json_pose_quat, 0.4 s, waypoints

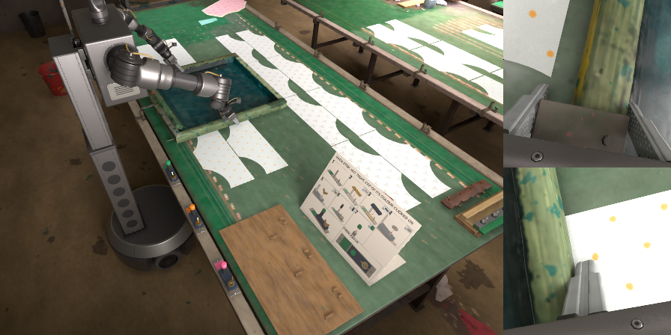R 582 -56 780, 50 1 -87, 2 -100 0, 0. L 491 643 792, 50 -18 -85, 2 -98 22, 85. Base. Camera -54 -1485 1960, 32 64 -70, 89 -46 -1
{"right": {"position": [0.582, -0.056, 0.780], "rotation": [0.002, -0.966, -0.008, -0.258], "gripper": 0.000}, "left": {"position": [0.491, 0.643, 0.792], "rotation": [0.102, 0.960, 0.039, 0.258], "gripper": 0.085}, "base": [0.000, 0.000, 0.000]}

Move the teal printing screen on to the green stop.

{"right": {"position": [0.579, -0.037, 0.783], "rotation": [0.006, -0.966, -0.007, -0.258]}, "left": {"position": [0.493, 0.627, 0.795], "rotation": [0.099, 0.960, 0.040, 0.257], "gripper": 0.075}}
